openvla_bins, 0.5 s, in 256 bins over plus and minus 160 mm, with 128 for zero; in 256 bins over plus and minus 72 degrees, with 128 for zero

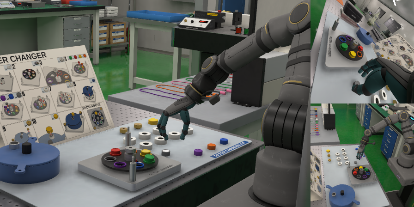R 53 90 1444, -4 96 26, -100 -2 -5, 32, tips 13 17 105, 20 62 105, 5 61 105. Base. Camera 537, 4 -97 -26

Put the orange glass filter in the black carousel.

194 124 183 128 131 128 104 128 128 128 128 128 128 128 128 128 128 128 128
